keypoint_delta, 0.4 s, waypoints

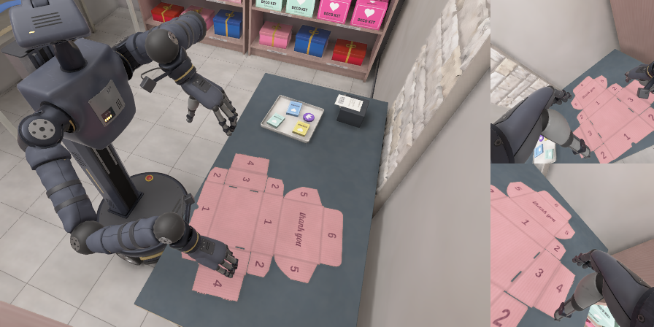R -84 859 298, -7 100 -2, 99 7 -16, 96, tips 15 -11 123, 21 105 125, 4 105 125, -13 106 122, -28 104 103. L -90 568 558, 0 100 0, -93 0 36, 96, tips 15 12 123, 21 -106 124, 4 -106 125, -13 -107 122, -28 -104 102. Base. Camera 987, 1 80 60, 100 -1 0

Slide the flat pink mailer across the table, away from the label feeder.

R522515494512500498486499502t500510501i500492501m500492500r500489500l500492504 L541583537495498500496503504 B500500500
